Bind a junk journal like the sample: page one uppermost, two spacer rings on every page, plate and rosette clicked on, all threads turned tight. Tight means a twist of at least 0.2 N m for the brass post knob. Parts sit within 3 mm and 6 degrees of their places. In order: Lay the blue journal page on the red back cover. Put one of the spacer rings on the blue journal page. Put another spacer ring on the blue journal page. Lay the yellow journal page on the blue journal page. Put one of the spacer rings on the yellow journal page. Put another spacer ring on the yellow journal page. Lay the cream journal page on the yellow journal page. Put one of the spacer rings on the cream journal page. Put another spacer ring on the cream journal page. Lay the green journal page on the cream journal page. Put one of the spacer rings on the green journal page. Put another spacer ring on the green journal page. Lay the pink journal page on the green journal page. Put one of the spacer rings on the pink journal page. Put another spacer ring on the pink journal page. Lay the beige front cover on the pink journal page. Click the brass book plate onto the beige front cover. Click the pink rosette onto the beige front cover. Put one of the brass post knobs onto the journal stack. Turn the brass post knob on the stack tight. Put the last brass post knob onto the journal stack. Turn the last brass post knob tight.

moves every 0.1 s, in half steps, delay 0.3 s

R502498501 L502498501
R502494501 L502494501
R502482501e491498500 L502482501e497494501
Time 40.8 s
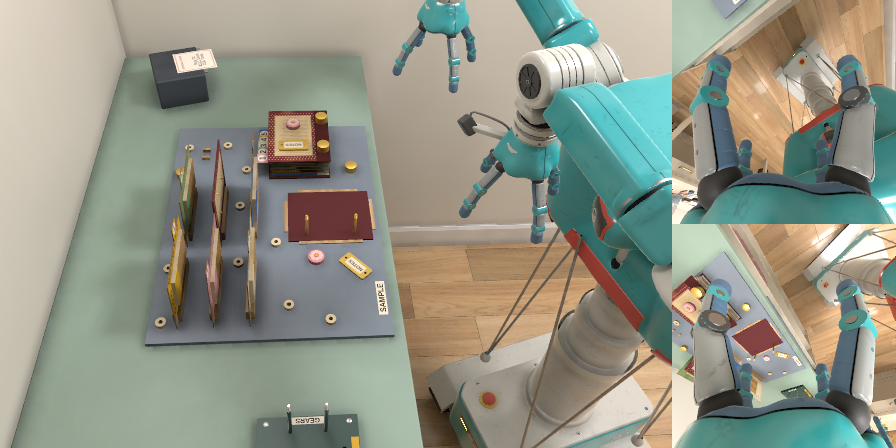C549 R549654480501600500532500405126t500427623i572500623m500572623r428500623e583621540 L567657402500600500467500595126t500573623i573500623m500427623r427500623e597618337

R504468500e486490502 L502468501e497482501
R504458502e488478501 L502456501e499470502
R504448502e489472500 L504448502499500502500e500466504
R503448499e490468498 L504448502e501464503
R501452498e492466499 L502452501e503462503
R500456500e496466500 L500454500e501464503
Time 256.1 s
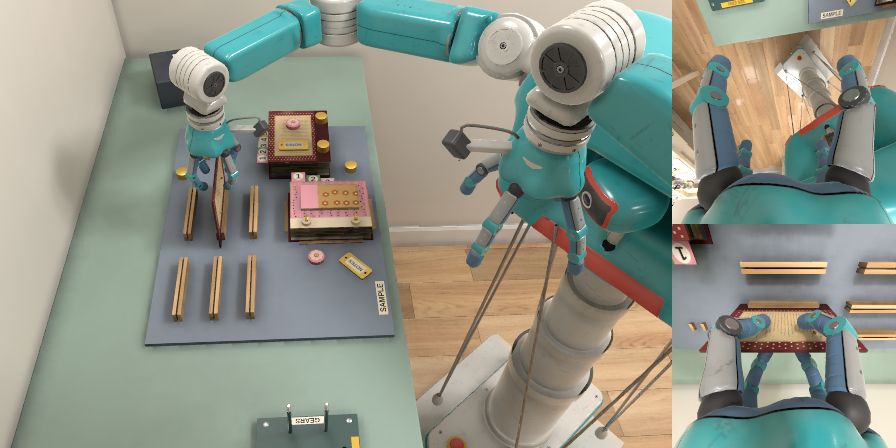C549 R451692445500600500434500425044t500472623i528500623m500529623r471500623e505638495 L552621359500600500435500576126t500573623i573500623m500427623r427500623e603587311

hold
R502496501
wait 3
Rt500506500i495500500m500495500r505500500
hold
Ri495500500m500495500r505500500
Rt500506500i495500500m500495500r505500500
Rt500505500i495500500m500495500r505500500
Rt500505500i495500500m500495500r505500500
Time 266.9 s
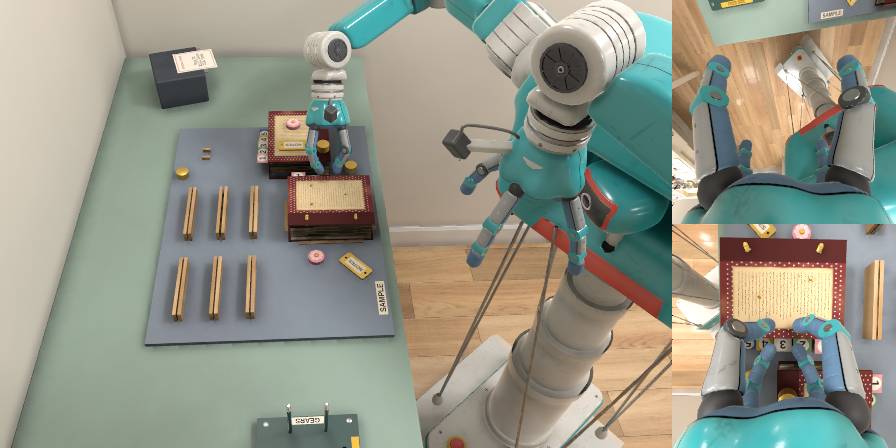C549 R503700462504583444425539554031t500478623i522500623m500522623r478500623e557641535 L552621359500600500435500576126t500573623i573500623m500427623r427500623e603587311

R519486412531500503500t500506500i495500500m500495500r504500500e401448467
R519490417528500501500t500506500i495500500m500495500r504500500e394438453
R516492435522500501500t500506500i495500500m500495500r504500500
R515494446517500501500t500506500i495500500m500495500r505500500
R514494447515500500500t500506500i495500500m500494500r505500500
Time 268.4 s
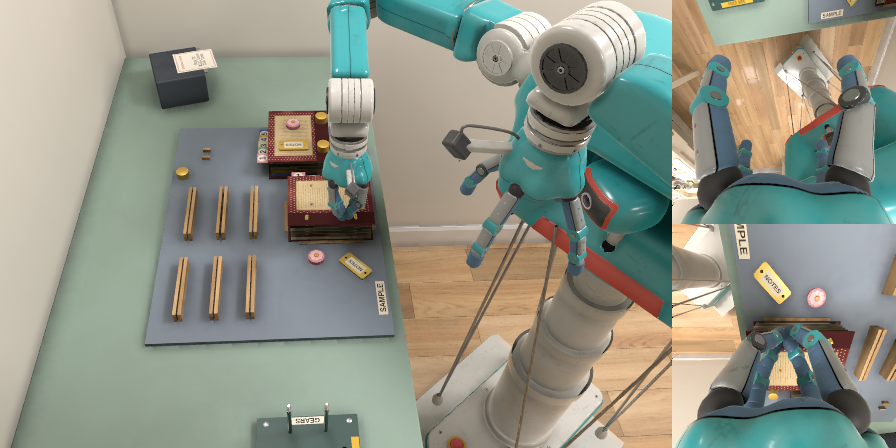C549 R511696429502599484426512566000t500494625i509500625m500507625r491500625e516633510 L552621359500600500435500576126t500573623i573500623m500427623r427500623e603587311

R522514431526500501500e447578378
R513526451e470546415
R505534483506500501500r507500496e495524472
R504524502i492500495
hold
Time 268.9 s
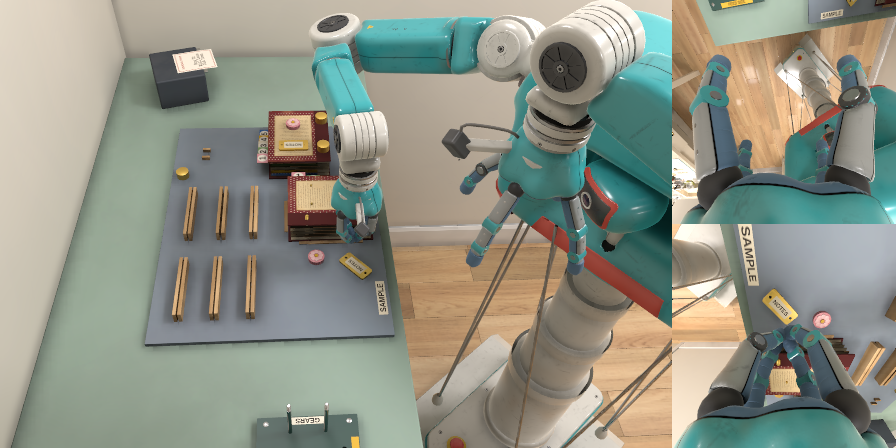C549 R514698417501600499426501567000t500495624i508500625m500506625r491500624e506653491 L552621359500600500435500576126t500573623i573500623m500427623r427500623e603587311

R502498501m500492495
Rt500505497i492500496
R501502503
R505520504499498502500
R507538505t500505497
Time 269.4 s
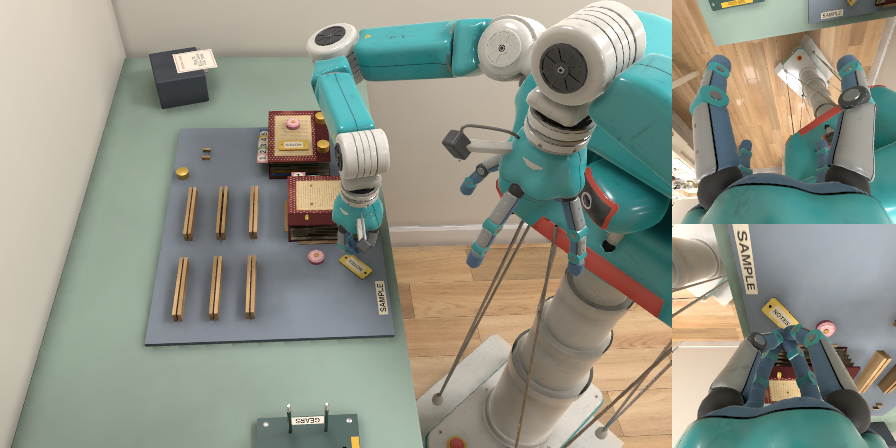C549 R514703416501600500426500567000t500495624i509500624m500506625r491500624e505656487 L552621358500600500435500576126t500573623i573500623m500427623r427500623e603587311

R507546505499498502500
R503544503
R501534503
R500520500i493500496
R502508501
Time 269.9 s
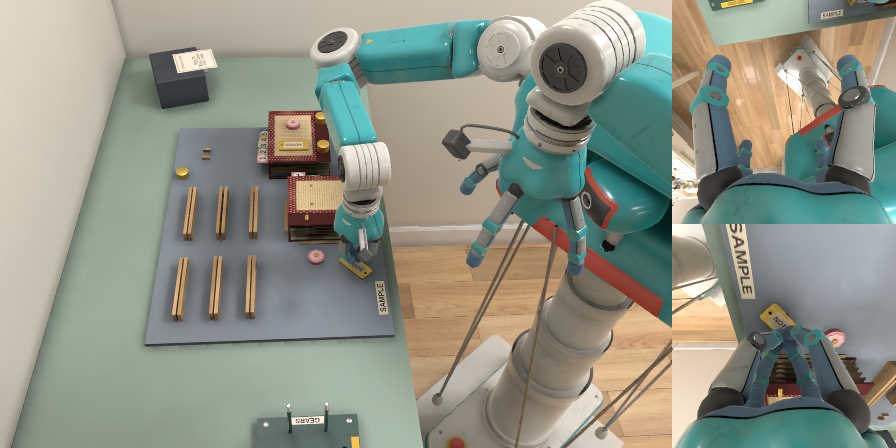C549 R515711417500600500425500566000t500495624i509500624m500506624r491500624e507659489 L552621359500600500435500576126t500573623i573500623m500427623r427500623e603587311

hold
Rr506500497
Rt500507496i489500495m500489494r510500495
R501504498
R496502489t500508496
R490502483
R490502487i489500494
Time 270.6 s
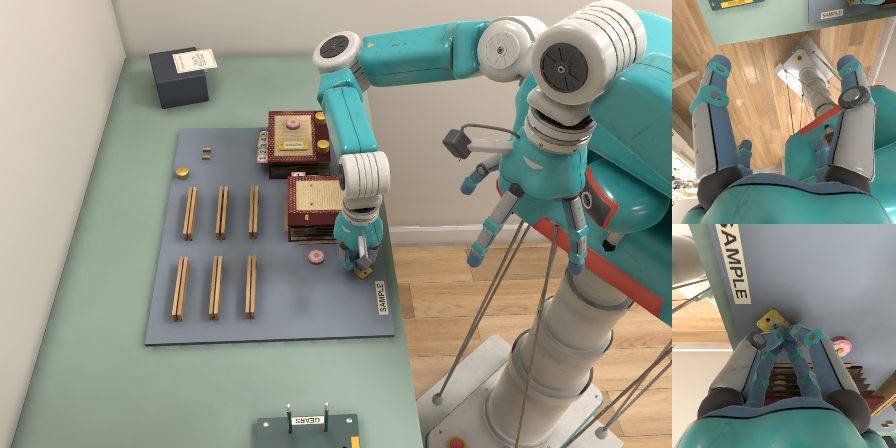C549 R515714417499600499425500566000t500495624i508500624m500505624r491500624e508661489 L552621359500600500435500576126t500573623i573500623m500427623r427500623e603587311

hold
Rm500488494
hold
R500498500t500507496i489500495m500489495
R500480500500494500500t500498499i499500498m500500498r500500498
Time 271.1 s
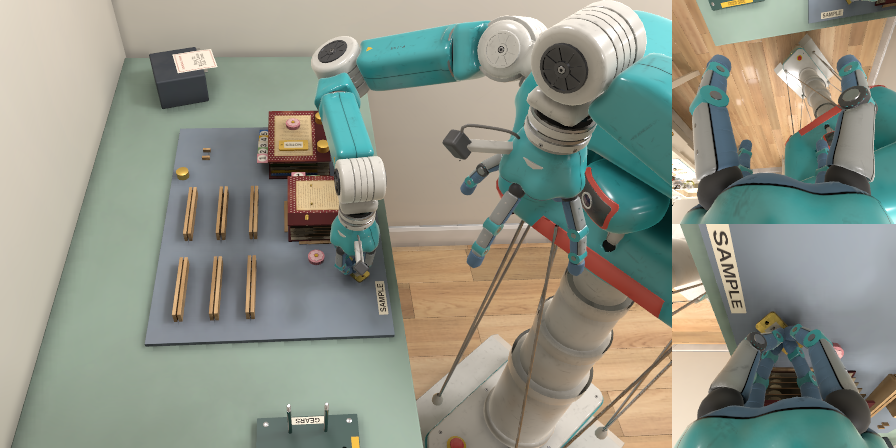C549 R514714414500600500425500566000t500495624i508500624m500505624r492500624e507662486 L552621359500600500435500576126t500573623i573500623m500427623r427500623e603587311

R500464500500482500500t500482500i515500500m500517500r485500500
R500466500500460500500t500476500i524500499m500527499r476500500
R502480501500442500500t500476500i523500500m500526500r477500500
R502488501500432500500t500485499
R501488498500428500500
R501488498500426500500
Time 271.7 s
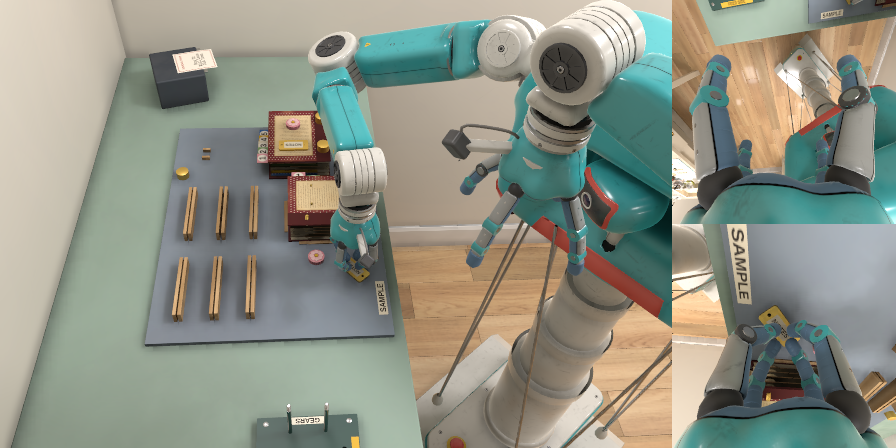C549 R513710414500600500416500554021t500481624i518500624m500516624r482500623e506659486 L552621359500600500435500576126t500573623i573500623m500427623r427500623e603587311

R500488500500426500500r499500500
R500488500500428500500
R500490500500428500500
R502490501500428500500
R502488501500428500500
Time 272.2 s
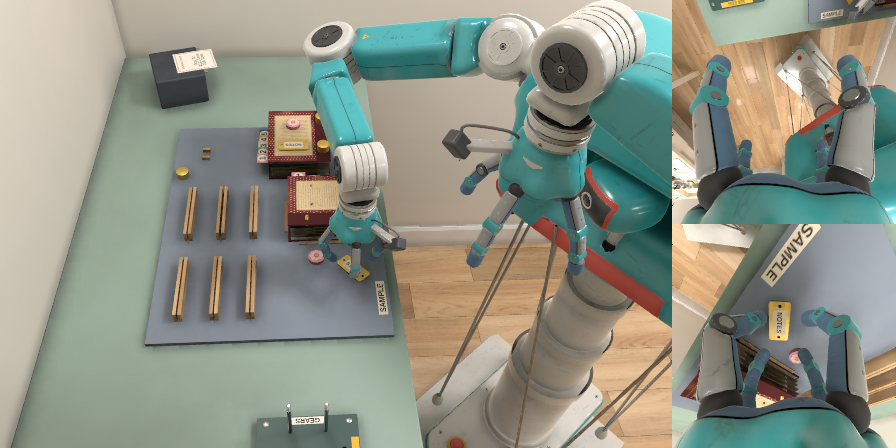C549 R513707414500600500400500491053t500467623i533500624m500533623r466500623e504654486 L552621359500600500435500576126t500573623i573500623m500427623r427500623e603587311

R500488500500428500500
R500490500500428500500
R501490498500428500500
R500488500501428503500
R500488500501430503500
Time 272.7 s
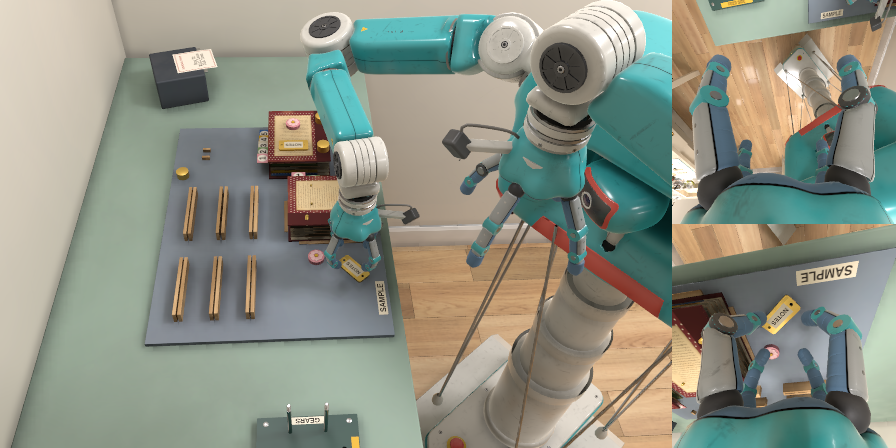C549 R513705414500600500432500426054t500466623i533500624m500534623r466500623e502649485 L552621359500600500435500576126t500573623i573500623m500427623r427500623e603587311

R500490500500434500500
R502492501501448498500
R502494501500464500500
R502496501500482500500
hold
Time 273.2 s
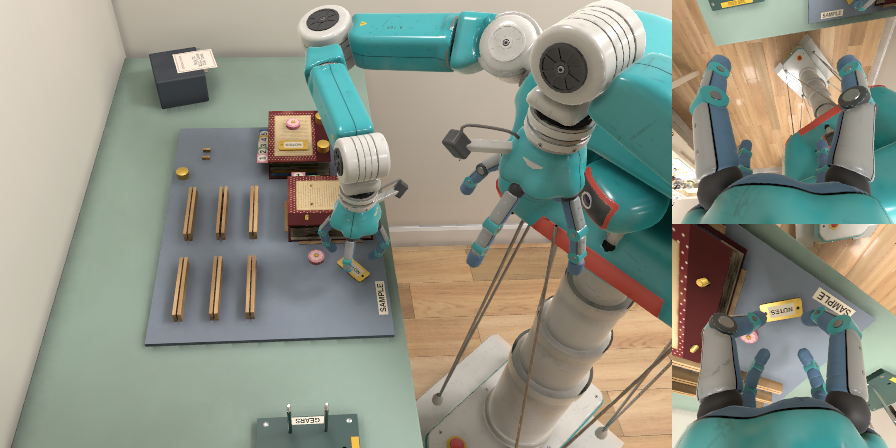C549 R513703413499600500484500401054t500466623i533500624m500534623r466500623e501646485 L552621359500600500435500576126t500573623i573500623m500427623r427500623e603587311

hold
R504518506500504500500
R509540510500508500500
R507552510
R504552506
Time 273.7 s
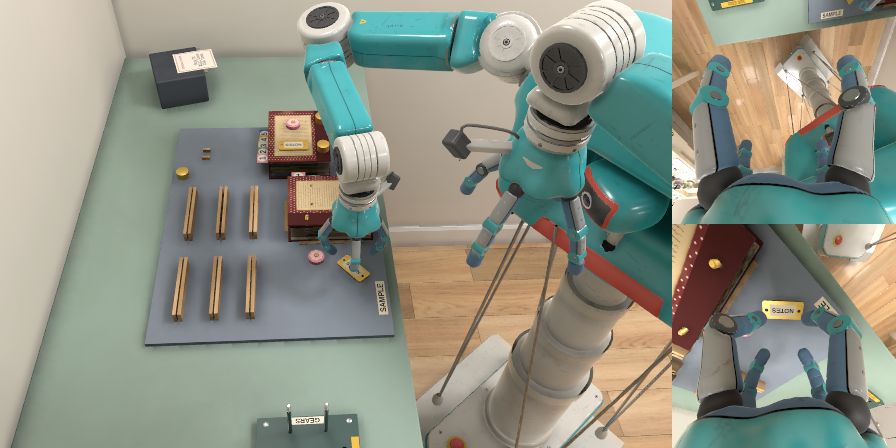C549 R513702414500600500501500400054t500466623i533500624m500534623r466500623e501645485 L552621359500600500435500576126t500573623i573500623m500427623r427500623e603587311

R503542503
R502528501
R502512501
hold
Ri501500500
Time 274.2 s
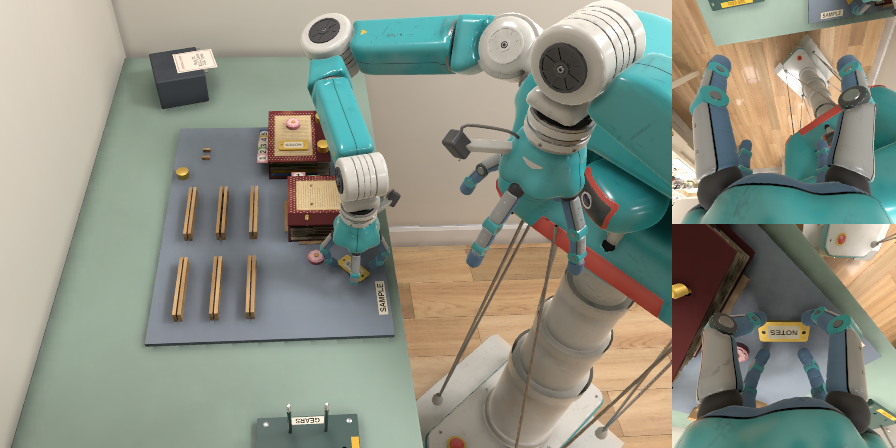C549 R514715415500600500498500400054t500466623i533500624m500534623r466500623e503651486 L552621359500600500435500576126t500573623i573500623m500427623r427500623e603587311

hold
Rt500504500i496500500m500496500r504500500
Rt500505500m500495500r505500500
Ri495500500
Rt500505500i495500500m500495500r505500500
Rt500505500m500495500r505500500
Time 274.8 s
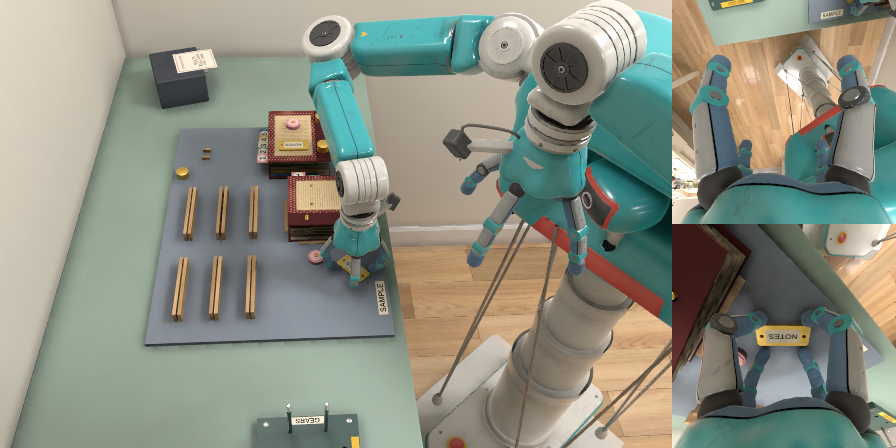C549 R515716415500600499498499400051t500468623i533500623m500533623r467500623e503652486 L552621359500600500435500576126t500573623i573500623m500427623r427500623e603587311

Rt500505500i495500500m500495500
Rt500505500i495500500m500495500r505500500
Rt500499500m500495500r505500500
Rt500499500i495500500m500499500r499500500
Rt500503499i497500499m500496499r503500499
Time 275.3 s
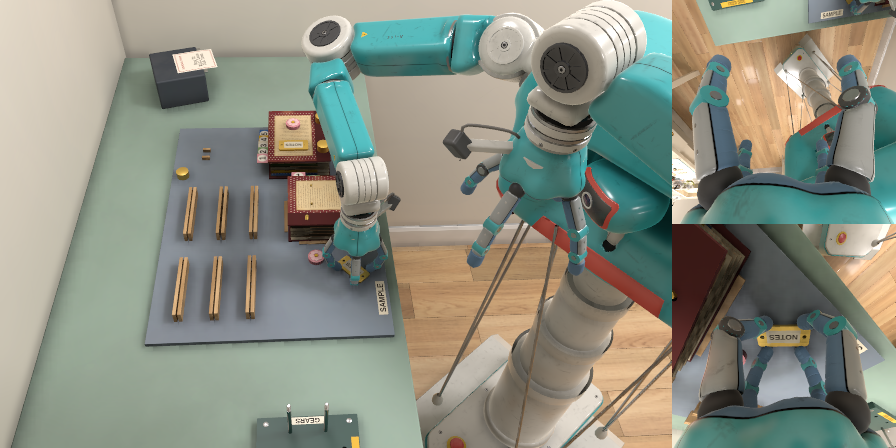C549 R515716415500600499498499400039t500475623i527500623m500527623r472500623e503652486 L552621359500600500435500576126t500573623i573500623m500427623r427500623e603587311

Rt500508497i493500497m500492497r508500497
Ri492500497m500491497r510500497
Rt500506498m500491497
Rt500505498i492500497m500491497r509500497
Rt500506498i490500496m500490496r511500496
Ri489500496m500488496r512500496
Rt500507497i488500495m500487495r513500495
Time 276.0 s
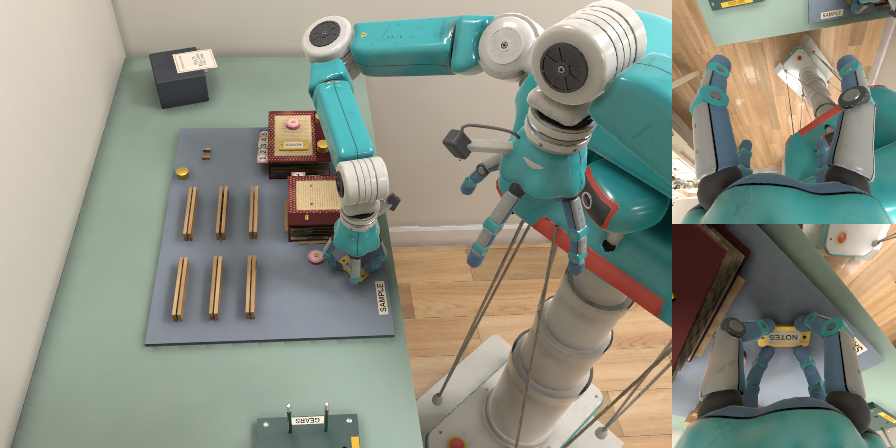C549 R515716415500600500498500400034t500478622i524500623m500525623r474500623e503652486 L552621359500600500435500576126t500573623i573500623m500427623r427500623e603587311

R499498502
R499484502500502500500
R499462502
R498434504500502500500
R495420511500506500500
R482436531500518500500
R471464551500530500500
R464480561500534500500
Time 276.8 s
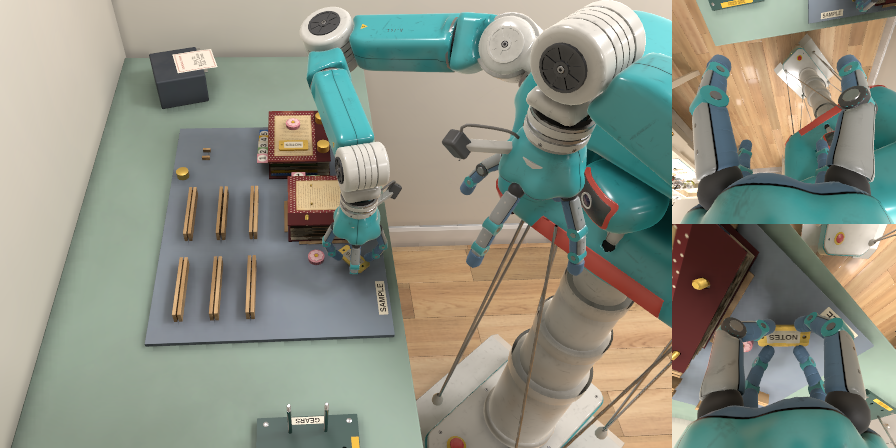C549 R514706416500600500496500400033t500478622i524500623m500525623r474500623e502648486 L552621359500600500435500576126t500573623i573500623m500427623r427500623e603587311

R464484563500536500500
R463486560500536500500
R463488560500536500500
R463488560499536502500
R464486561499534502500
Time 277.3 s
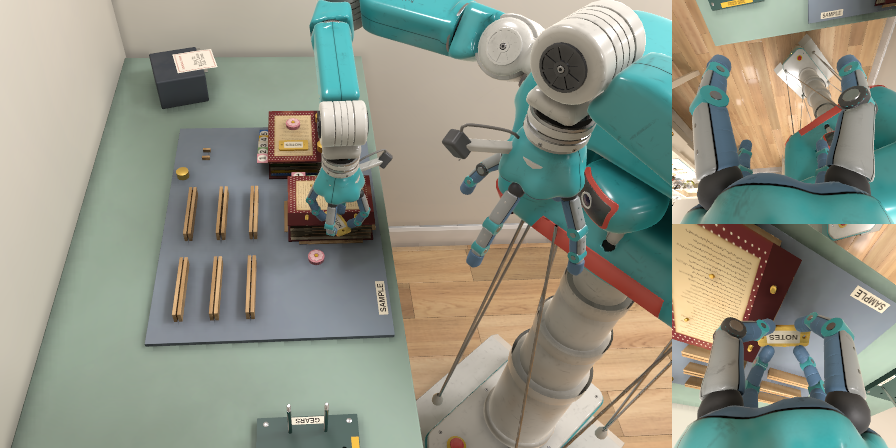C549 R506699429500600500468500405033t500478622i524500623m500525623r474500623e507633499 L552621359500600500435500576126t500573623i573500623m500427623r427500623e603587311

R465486559500532500500
R468490554500530500500
R478506536500522500500
R489520519500512500500
R499518508
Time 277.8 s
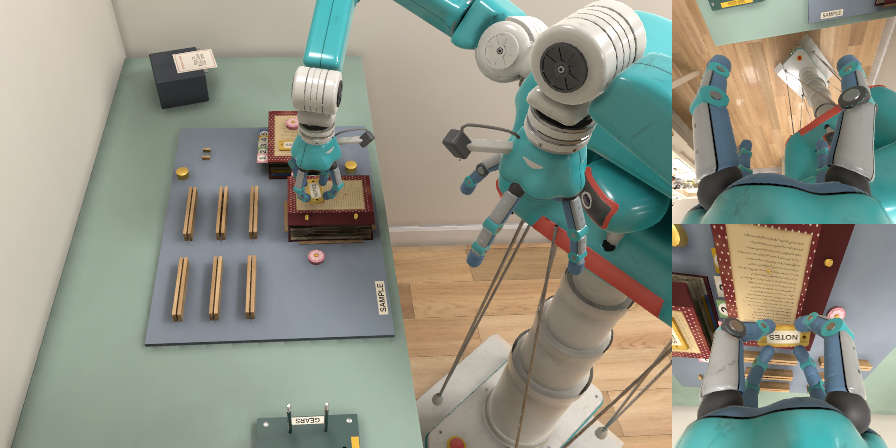C549 R496696445500600500440500420033t500478622i524500623m500525623r474500623e515616508 L552621359500600500435500576126t500573623i573500623m500427623r427500623e603587311

hold
hold
hold
R508508501
R514518502500502500500
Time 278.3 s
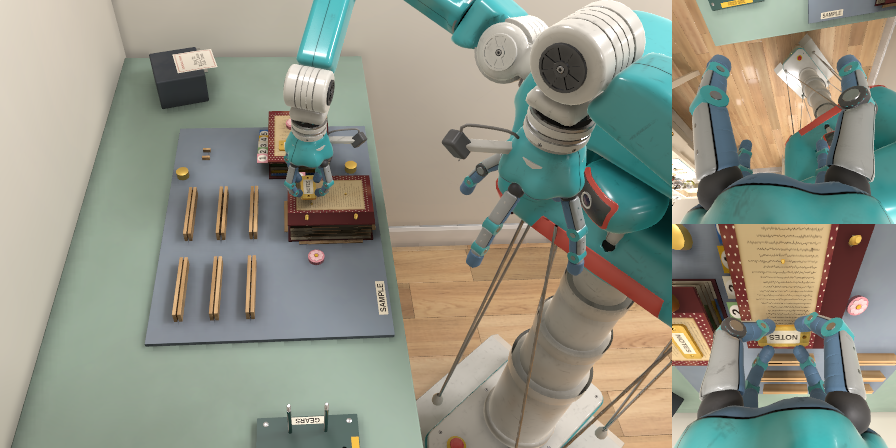C549 R494699449500600500433500426033t500478622i524500623m500525623r474500623e517613509 L552621359500600500435500576126t500573623i573500623m500427623r427500623e603587311

R510518502
R502512501
R499510502
R499508502
R500504500
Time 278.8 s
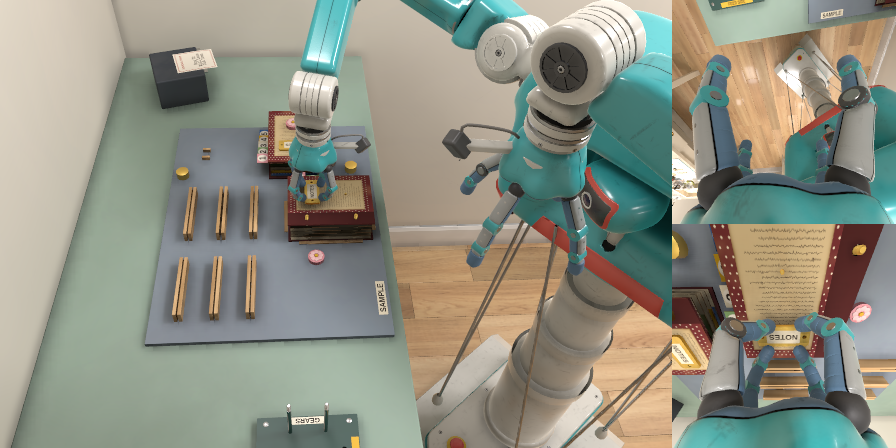C549 R495702449500600500433500426033t500478622i524500623m500525623r474500623e517615510 L552621359500600500435500576126t500573623i573500623m500427623r427500623e603587311

hold
hold
R500508500t500511496i483500493m500482493r518500493
R502514501t500521489i469500482m500469482r532500482
R502520501t500530480i458500467m500457467r543500467
R502524501t500530479m500457466r543500466
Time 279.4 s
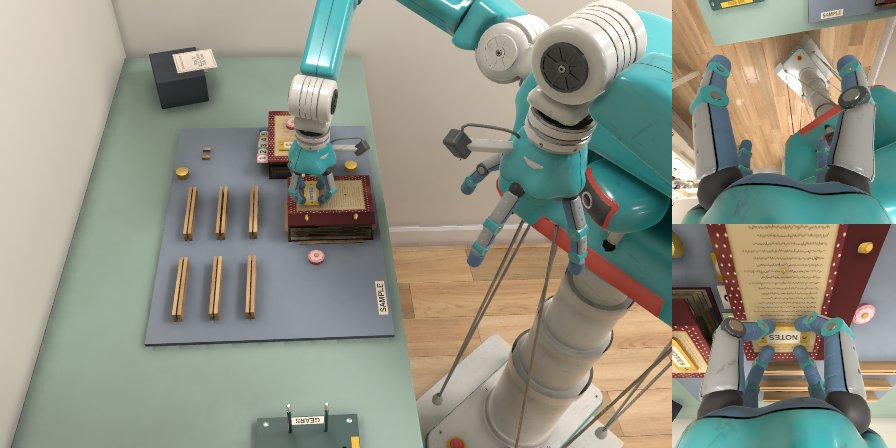C549 R495704449500600500433500426033t500478622i524500622m500525623r474500623e516617510 L552621359500600500435500576126t500573623i573500623m500427623r427500623e603587311

R501524503
hold
hold
R501516503
R502508501
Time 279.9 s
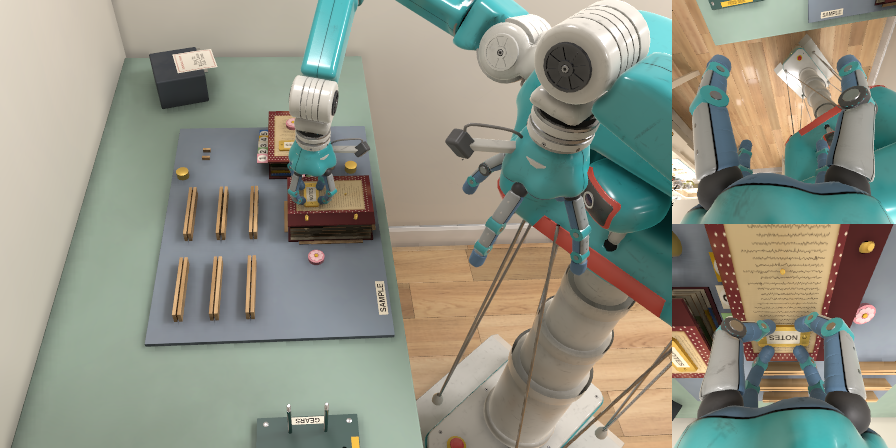C549 R495704449499600500433499426033t500479621i524500622m500525623r474500623e516617509 L553621359500600500435500576126t500573623i573500623m500427623r427500623e603587311

R502500501
R502494501
R502494501
hold
hold
R500496500
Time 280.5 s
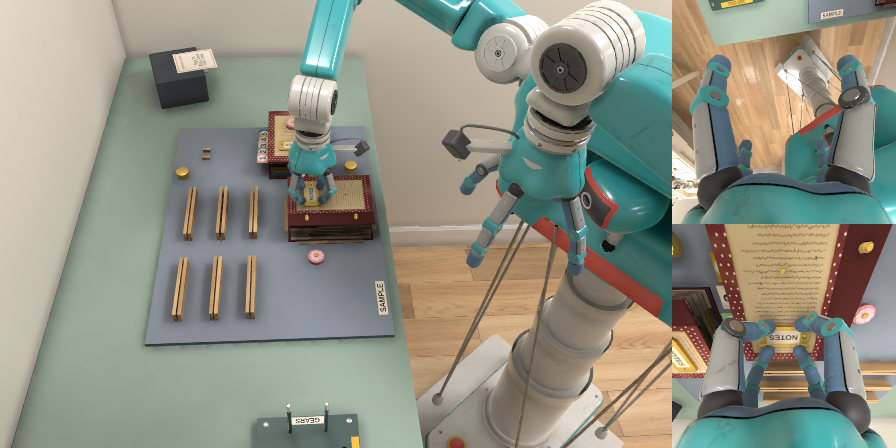C549 R495704449500600500433500426033t500479622i524500622m500525623r475500623e516617510 L552621359500600500435500576126t500573623i573500623m500427623r427500623e603587311

hold
hold
R502500501
R502502501
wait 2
R499500502t500529481i459500469m500458468r542500468
R499502502t500519490i470500482m500469482r531500482
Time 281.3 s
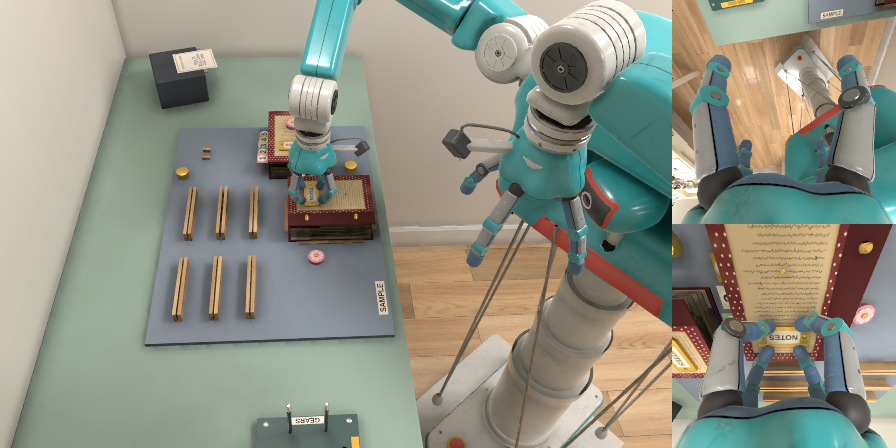C549 R495704449500600500433500426033t500479622i524500622m500525623r475500623e516617510 L552621359500600500435500576126t500573623i573500623m500427623r427500623e603587311

R502500501t500500499i493500497m500493497r508500497
Rt500488502i508500501m500508501r493500501
Rt500486502i511500501m500510501r491500501
Rt500485502i512500501m500511501r489500501
Ri510500500m500509500r491500500
Ri508500500m500507500r493500500
hold
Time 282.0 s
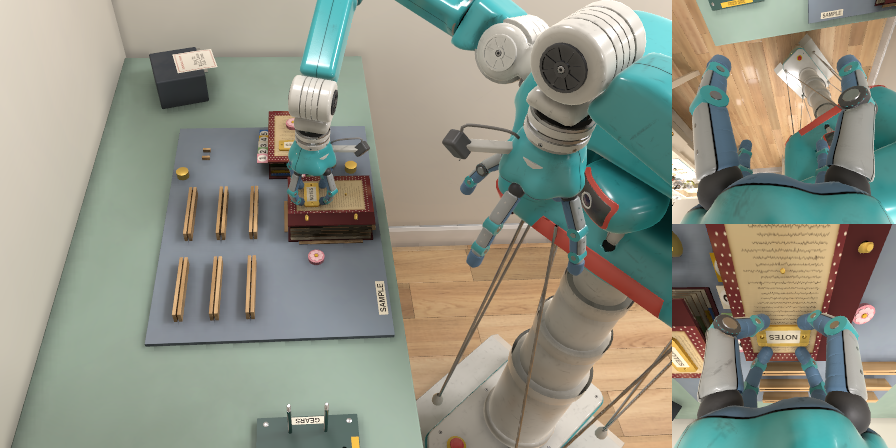C549 R495704449500600500433500426048t500469623i530500623m500530623r470500623e516617510 L552621359500600500435500576126t500573623i573500623m500427623r427500623e603587311

R501502503t500503499i494500499m500494499r506500499
Rt500512497i481500496m500480495r519500495
R501500503t500522493i468500489m500468488r532500488
R500500500t500523491i468500485m500468485r532500485
R500498500t500491503i509500503m500510503r490500503
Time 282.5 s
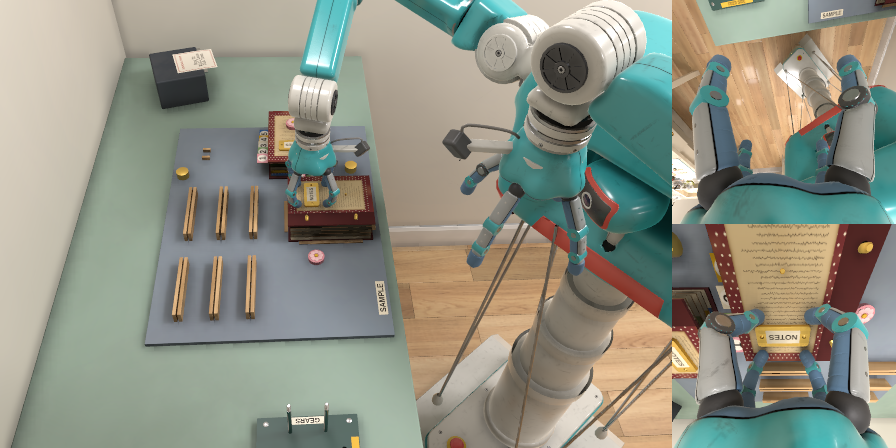C549 R495704449500600500433500426057t500465623i535500622m500535623r465500623e516617510 L552621359500600500435500576126t500573623i573500623m500427623r427500623e603587311

R501488498t500487504i511500503m500512503r488500503
R501476498t500485504i512500503m500514503r486500503
R500472500t500494501i507500501m500507501r492500501
R502474501t500501500i501500500m500501500r499500500
R501484503i498500500m500498500r502500500
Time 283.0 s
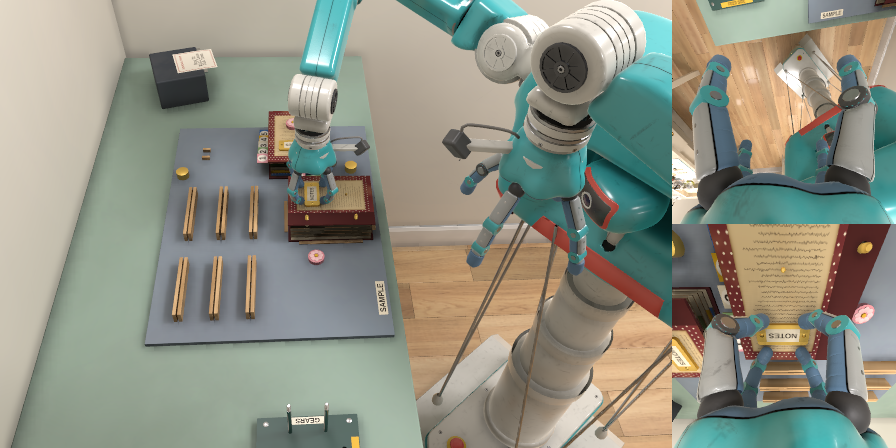C549 R495703449500600500433500426051t500467623i532500623m500532623r469500623e516616510 L552621359500600500435500576126t500573623i573500623m500427623r427500623e603587311

hold
Rm500498500
hold
R502498496t500505500i495500500m500495500r504500500
R503496477t500506500i494500500m500494500r505500500
R503494453t500506500i494500500m500494500r505500500
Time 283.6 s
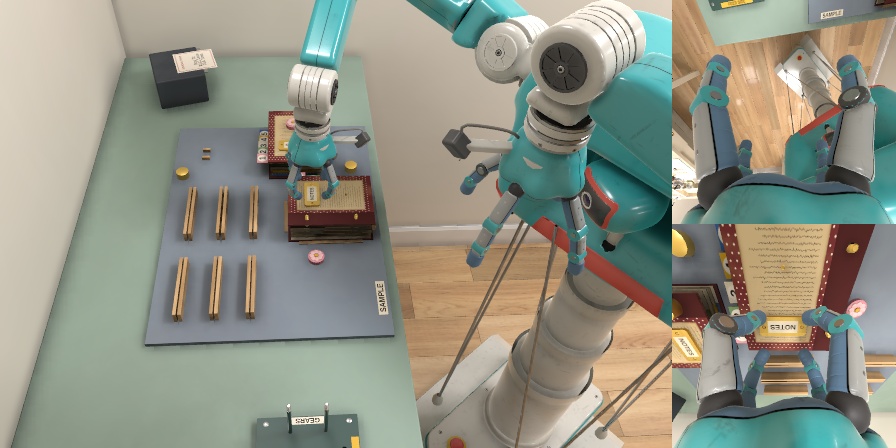C549 R495699449500600500433500426055t500466623i534500623m500534623r466500623e518613510 L552621359500600500435500576126t500573623i573500623m500427623r427500623e603587311

R504494425t500506500i494500500m500494500r505500500e459568469
R505494408500498500500t500506500i494500500m500494500r505500500
R507492400t500506500i494500500m500494500r505500500
R508496407t500506500i494500500m500494500r505500500
R506510437t500506500i494500500m500494500r505500500
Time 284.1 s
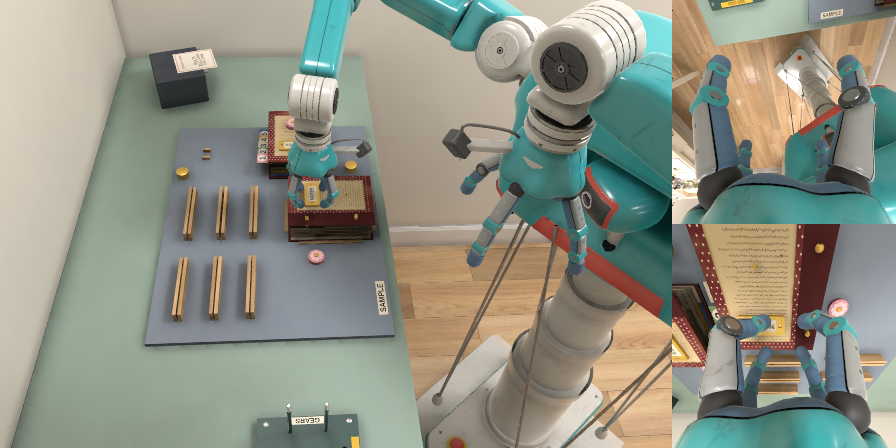C549 R496699440500600500433500426041t500473623i528500623m500528623r471500623e512622506 L552621359500600500435500576126t500573623i573500623m500427623r427500623e603587311

R505522469500500500500t500506500i494500500m500494500r505500500
R504516491t500506500i494500500m500494500r505500500
Rt500506500i494500500m500494500r505500500
Rt500506500i494500500m500494500r505500500
Rt500506500i494500500m500494500r506500500
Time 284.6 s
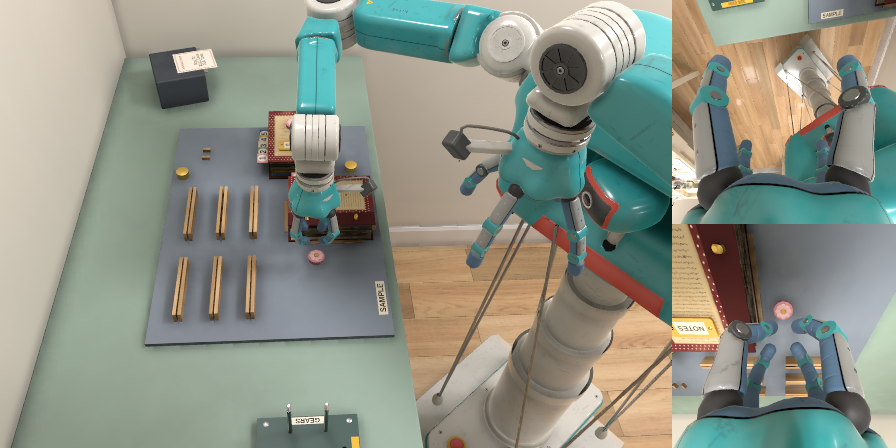C549 R497700420500600500433500425024t500482624i519500624m500519624r478500623e503639492 L552621359500600500435500576126t500573623i573500623m500427623r427500623e603587311

Rt500506499i493500499m500494499r506500499
Rt500506499i493500499m500493499r506500499
R500498500t500506500i494500500m500494500r505500500
Ri494500500m500495500r504500500
Ri494500499m500494499r505500500
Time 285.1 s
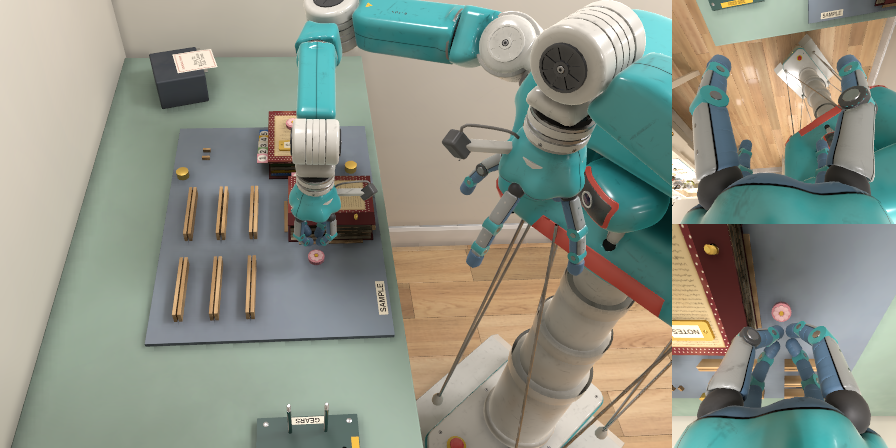C549 R497701420500600500433500425007t500491624i511500624m500511624r485500623e503639491 L552621359500600500435500576126t500573623i573500623m500427623r427500623e603587311

Rm500495499r505500500
Rr506500500
R503506503r507500499
R504528506t500505497i491500496m500493497r505500497
R506544507m500493496r505500496
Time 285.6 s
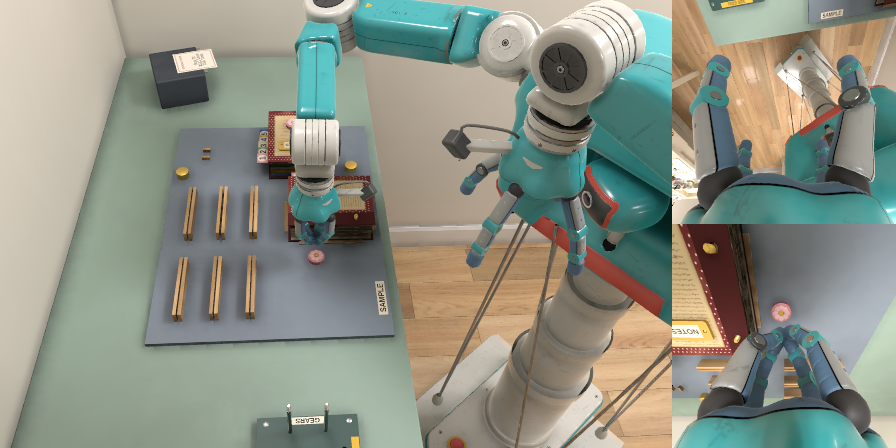C549 R497701420500600500433500425000t500494625i508500625m500507625r490500624e503639491 L552621359500600500435500576126t500573623i573500623m500427623r427500623e603587311

R505548504
R503542503501498498500t500506497i490500495m500492496r507500497
R502530501i489500495m500491496r508500497
R502518501500500500500
Ri491500495r507500496
